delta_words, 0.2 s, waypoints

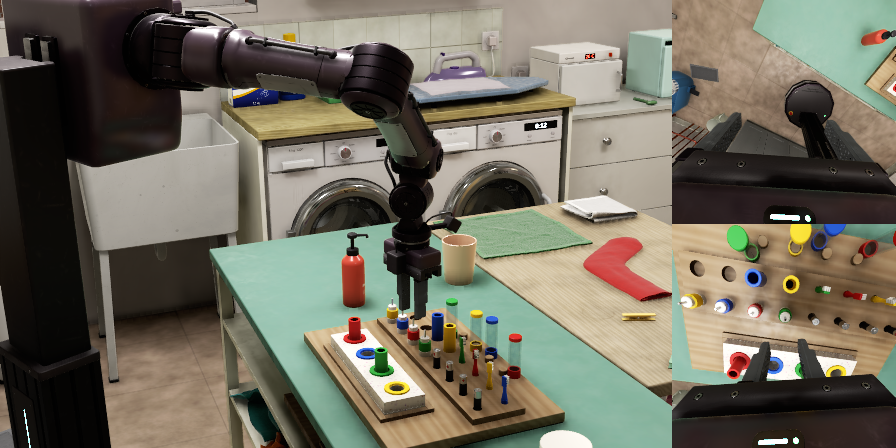R 116 674 1508, 0 100 0, 54 0 -84, 35. L -382 274 1968, 0 100 0, 69 0 -72, 110. Base. Camera 809, -1 32 95, 100 3 0

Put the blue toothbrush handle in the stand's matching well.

R right 32 down 7 away 43 tipaway 0 L right 0 tipaway 0 B500500500
